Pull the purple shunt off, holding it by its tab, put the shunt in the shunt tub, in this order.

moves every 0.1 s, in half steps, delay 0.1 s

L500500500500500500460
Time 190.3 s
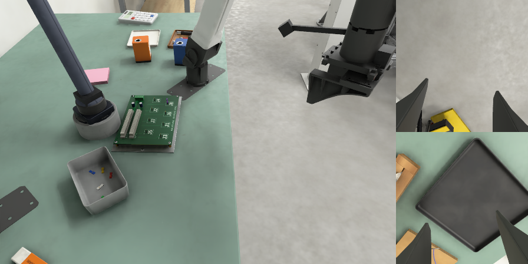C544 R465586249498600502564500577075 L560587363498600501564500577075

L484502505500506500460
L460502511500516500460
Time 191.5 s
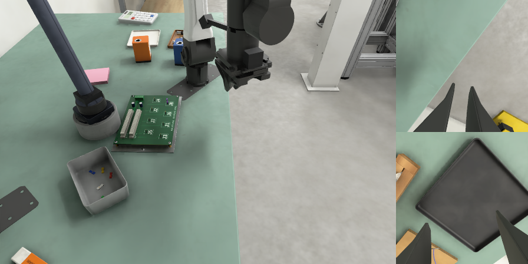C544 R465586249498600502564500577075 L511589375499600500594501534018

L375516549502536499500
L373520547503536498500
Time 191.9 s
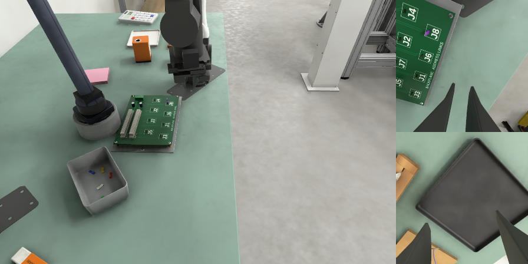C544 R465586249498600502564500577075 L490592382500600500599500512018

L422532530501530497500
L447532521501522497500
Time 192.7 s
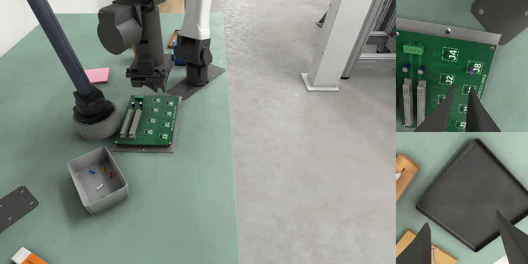C544 R465586249498600502564500577075 L479598386500600501600500496018

L513530513511494502500
L514530510511494502500
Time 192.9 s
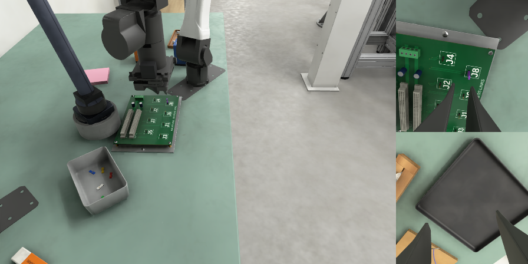C544 R465586249498600502564500577075 L480601387500600504600501498018

L510526505508496502500
L507522503
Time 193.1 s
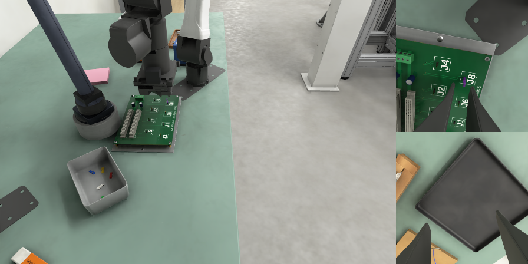C544 R465586249498600502564500577075 L481603388499600507600501499018

L501514502
L498510501
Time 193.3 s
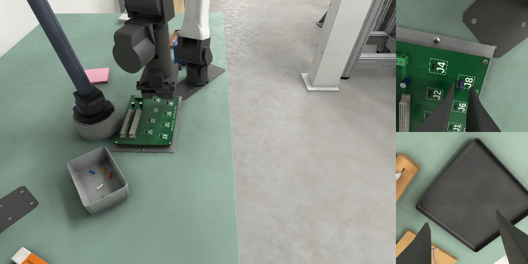C544 R465586249498600502564500577075 L481604388499600507600501499018

L500506500
hold
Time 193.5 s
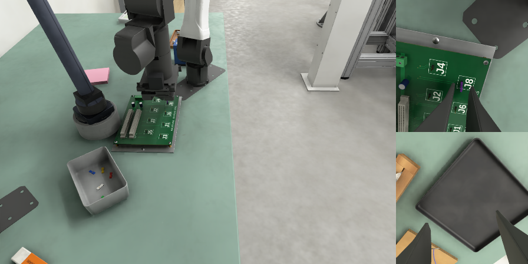C544 R465586249498600502564500577075 L481605387499600507600501500018

hold
L499502503501500502495
hold
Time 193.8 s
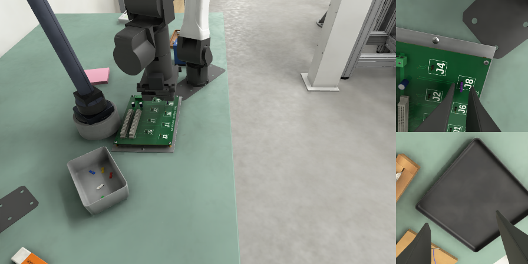C544 R465586249498600502564500577075 L481605387499600507600501500018

L498502501501500502496
L500502500501500502496
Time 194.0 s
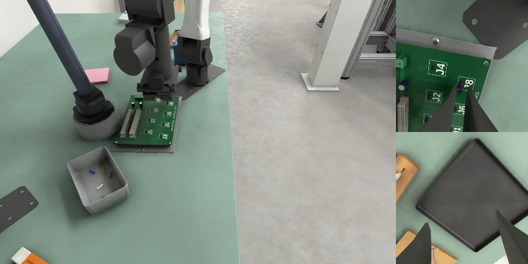C544 R465586249498600502564500577075 L481605388499600508600501500009

L500502500501500502497
L500502500500500500500
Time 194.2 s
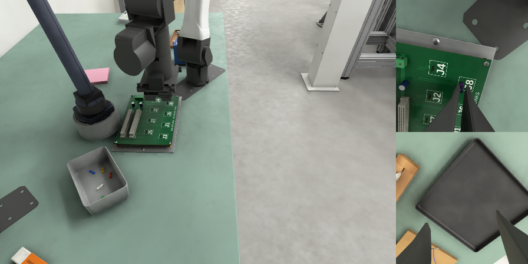C544 R465586249498600502564500577075 L481605388498600508600502500003

L500500500500500500497
L502494499
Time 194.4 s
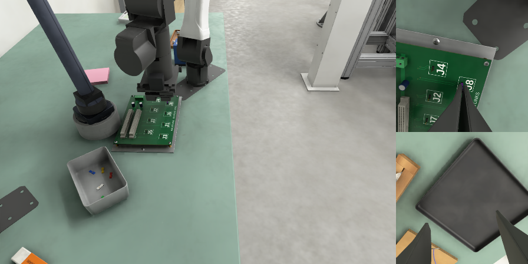C544 R465586249498600502564500577075 L481605388498600508600502499001

L502488499
L501480497
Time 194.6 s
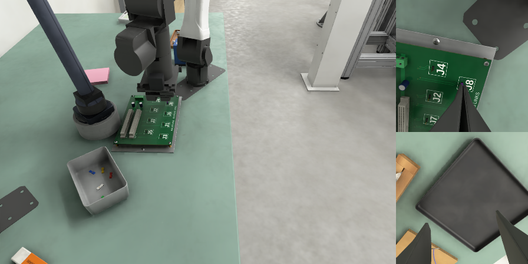C544 R465586249498600502564500577075 L481605388498600508600502500001

L500470496
L497456492498498501504
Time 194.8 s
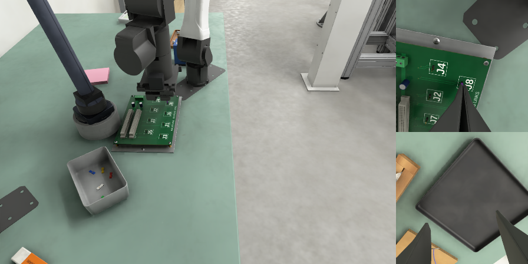C544 R465586249498600502564500577075 L481604388498600509600502500001

L496450490497498502500
L497462495497498502500
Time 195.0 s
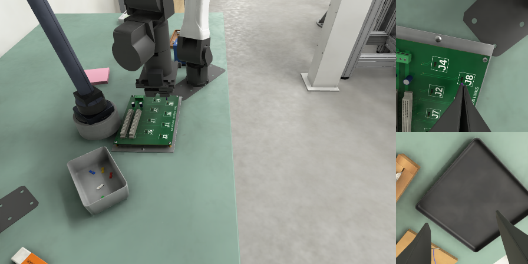C544 R465586249498600502564500577075 L481600387498600508600502500001

hold
hold
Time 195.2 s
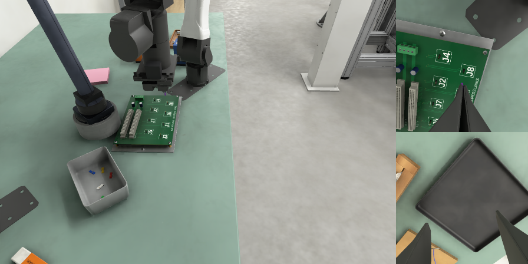C544 R465586249498600502564500577075 L481597387498600507600503500001

hold
hold
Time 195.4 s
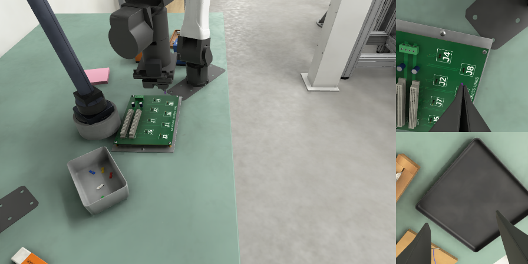C544 R465586249498600502564500577075 L481597387498600507600502500001

hold
L489488479
L479480456
L463478422500498500500
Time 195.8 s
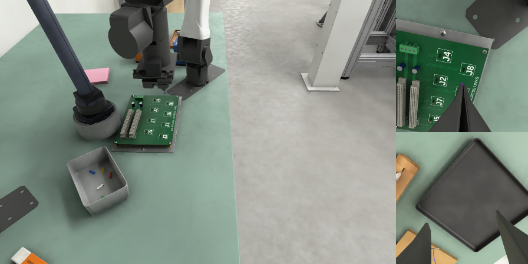C544 R465586249498600502564500577075 L480596385498600507600502500001

L450482399
L441486384502500499500
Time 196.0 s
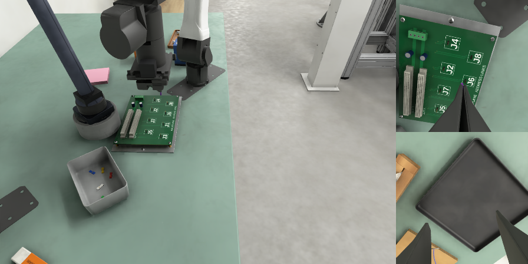C544 R465586249498600502564500577075 L477594378498600506600502501001

L438492379
L438500379
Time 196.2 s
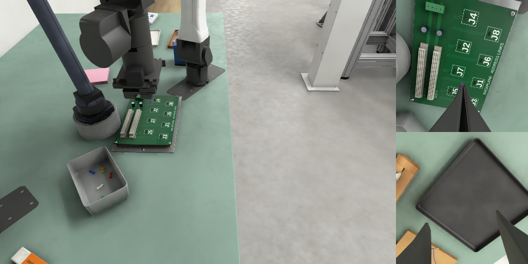C544 R465586249498600502564500577075 L471592368498600507600502501001

L438506379
L439514380
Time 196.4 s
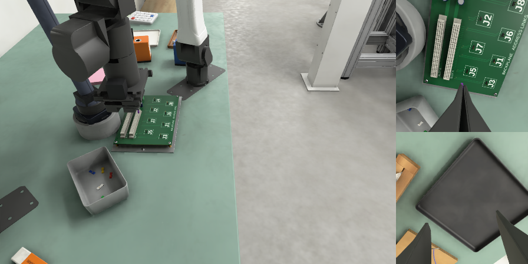C544 R465586249498600502564500576075 L466592358498600507600502501001

L443518384501502497500
L449522397
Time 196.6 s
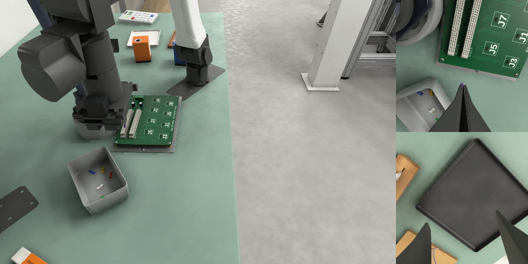C544 R465586249498600502564500577075 L461593348498600506600502501001

L455526410502500496500
L463526431
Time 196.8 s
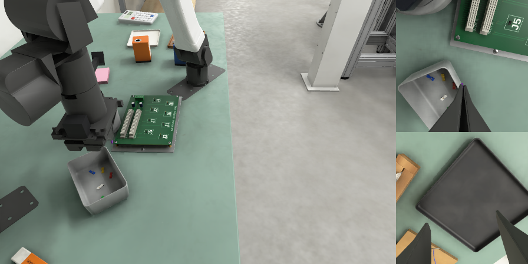C544 R465586249498600502564500577075 L457595339498600506600502500001

L473526451
L485518472
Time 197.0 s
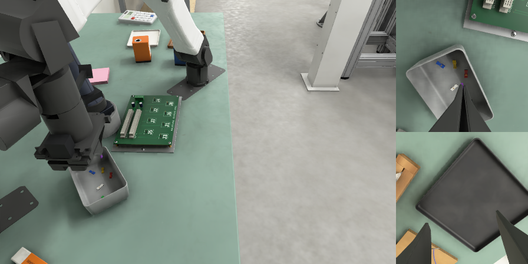C544 R465586249498600502564500577075 L454597333499600507600501501001

hold
hold
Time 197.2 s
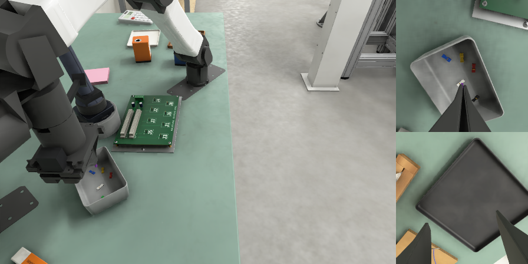C544 R465586249498600502564500577075 L453598331499600508600501501001

hold
L500520496
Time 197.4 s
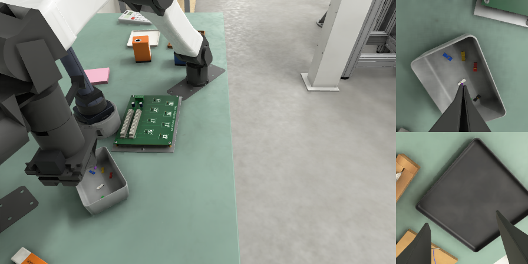C544 R465586249498600502564500577075 L452598330499600507600501501001

L500538493502502499500
L498554494
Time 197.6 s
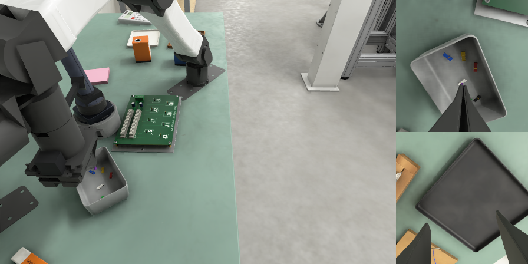C544 R465586249498600502564500577075 L452600330499600507600501501001

L501556497
L502548499
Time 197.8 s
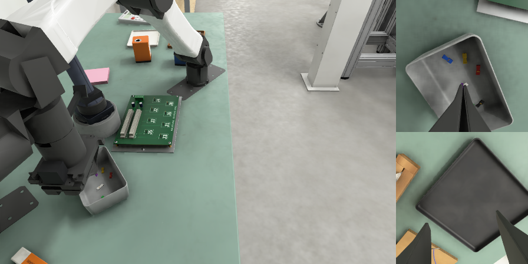C544 R465586249498600502564500577075 L452605329499600508600501500001

L503536501
hold
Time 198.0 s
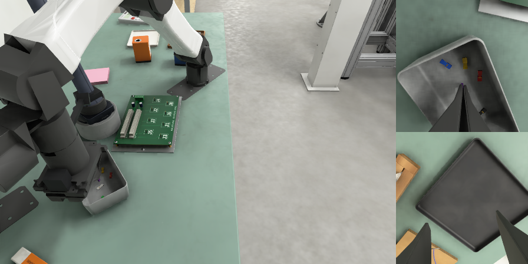C544 R465586249498600502564500577075 L452608329499600507600501500001

hold
L503516501502500499519
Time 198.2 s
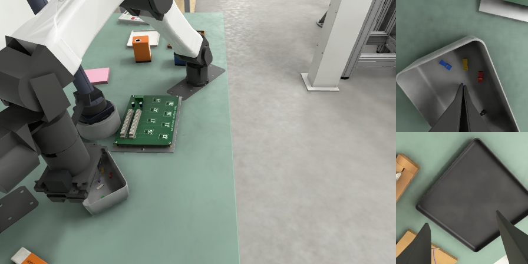C544 R465586249498600502564500577075 L452608329499600507600501500001

hold
hold
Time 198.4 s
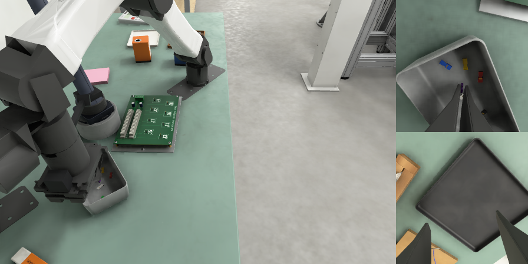C544 R465586249498600502564500577075 L452608329499600507600501500020

L505514504
L505512504
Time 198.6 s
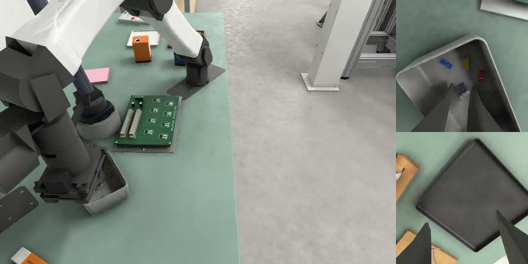C544 R465586249498600502564500577075 L452608329499600507600501500020

L504492502500500500500
L503472501
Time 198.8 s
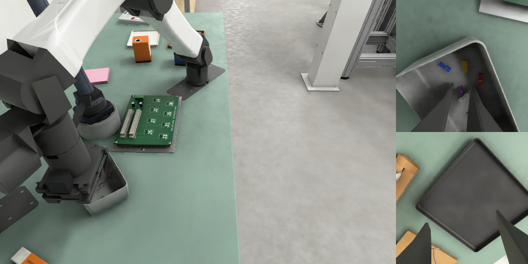C544 R465586249498600502564500577075 L452608329499600508600501500020

L504444502497502502500
L503418501
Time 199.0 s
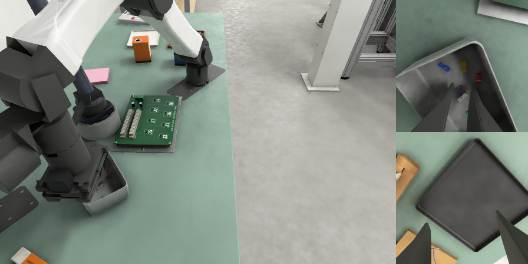C544 R465586249498600502564500577075 L453606330499600508600501500020

L504404502493500504500
L507406507493500504500
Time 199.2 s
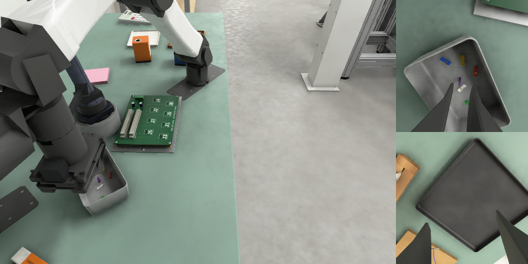C544 R465586249498600502564500577075 L453598330498600507600502500020

L510422515495500503500
L510440520
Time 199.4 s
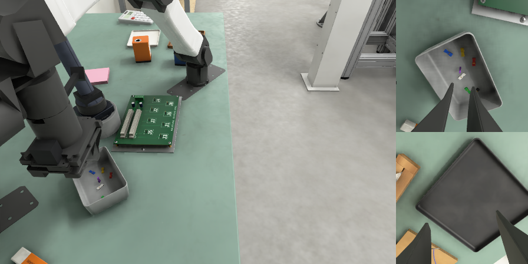C544 R465586249498600502564500576075 L454591331497600505600503500020

L508462516
L505478508
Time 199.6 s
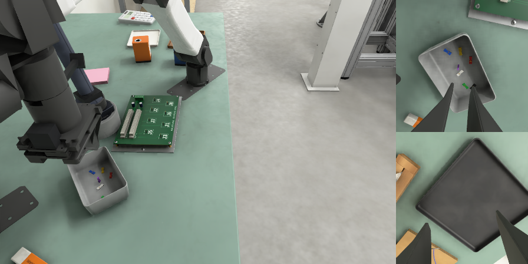C544 R465586249498600502564500577075 L455587333497600505600503500020

hold
hold
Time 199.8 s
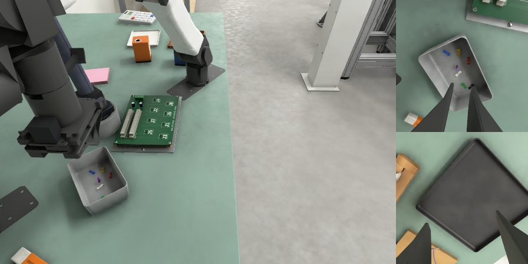C544 R465586249498600502564500577075 L455587333498600505600502500020

hold
hold
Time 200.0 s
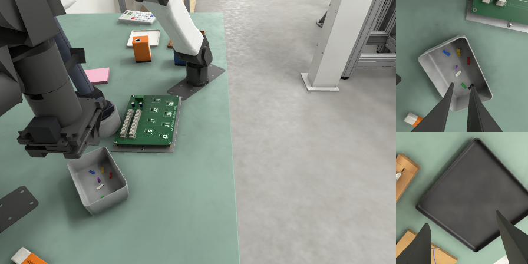C544 R465586249498600502564500577075 L455587333498600505600503500020

hold
hold
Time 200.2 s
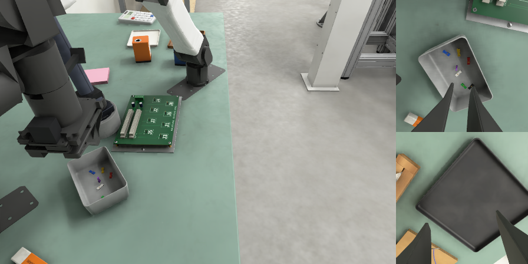C544 R465586249498600502564500577075 L455587333498600505600503500020

hold
hold
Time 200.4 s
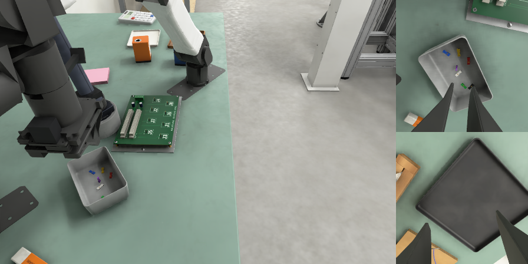C544 R465586249498600502564500577075 L455587333498600505600503500020

done
